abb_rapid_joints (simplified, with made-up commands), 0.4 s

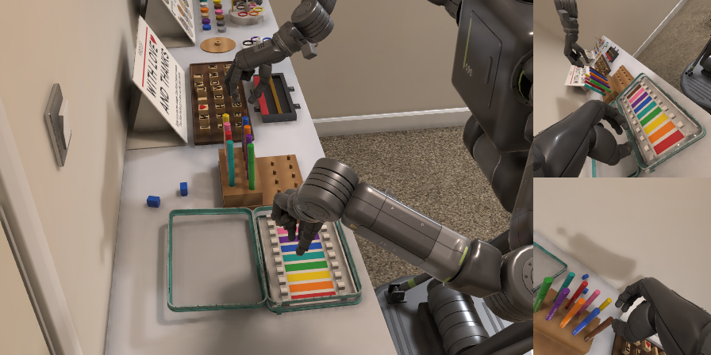R joints 113 43 -118 117 -139 60 -88, 537 -147 194, 26 1 -97, 97 5 26, 19, tips 15 30 125, 23 64 126, 6 64 125, -10 40 66, -22 39 59. L joints 44 53 -29 99 91 -84 -61, 463 263 133, 17 1 -98, -4 100 0, 20, tips 15 -29 125, 24 -64 125, 6 -64 125, -10 -41 66, -21 -39 60. Torso joints 277. Base. Camera 573 1014 851, -6 -79 -61, -100 8 -1
T_ROB_R: MoveAbsJ [112.9,42.6,-118.0,116.9,-139.4,60.3,-88.1], v10, fine, tool0;
T_ROB_R: g_MoveTo 19.0;
T_ROB_R: Set_thumb [15.1,29.8,124.5];
T_ROB_R: Set_index [23.4,64.1,125.8];
T_ROB_R: Set_middle [5.8,63.6,125.3];
T_ROB_R: Set_ring [-10.0,40.1,65.9];
T_ROB_R: Set_little [-21.5,39.2,59.4];
T_ROB_L: MoveAbsJ [44.1,52.6,-29.1,99.2,91.5,-83.7,-60.7], v10, fine, tool0;
T_ROB_L: g_MoveTo 19.7;
T_ROB_L: Set_thumb [15.3,-29.3,124.6];
T_ROB_L: Set_index [23.7,-64.4,125.5];
T_ROB_L: Set_middle [6.1,-63.8,125.4];
T_ROB_L: Set_ring [-10.2,-40.7,66.2];
T_ROB_L: Set_little [-20.8,-38.8,59.7];
Set_torso [276.6];
Set_base [0.0,0.0,0.0];

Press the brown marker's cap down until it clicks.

T_ROB_R: MoveAbsJ [113.0,42.7,-118.0,116.8,-139.1,60.2,-88.4], v10, fine, tool0;
T_ROB_R: g_MoveTo 21.6;
T_ROB_R: Set_thumb [30.1,35.8,124.5];
T_ROB_R: Set_index [25.4,77.1,126.8];
T_ROB_R: Set_middle [6.8,69.6,127.4];
T_ROB_R: Set_ring [-10.0,40.2,67.0];
T_ROB_R: Set_little [-20.5,38.5,59.4];
T_ROB_L: g_MoveTo 19.3;
T_ROB_L: Set_thumb [15.3,-29.4,124.7];
T_ROB_L: Set_index [23.8,-64.2,125.1];
T_ROB_L: Set_middle [6.1,-63.1,124.9];
T_ROB_L: Set_ring [-10.3,-40.4,65.8];
T_ROB_L: Set_little [-21.1,-38.8,59.5];
Set_base [-0.2,0.2,0.0];
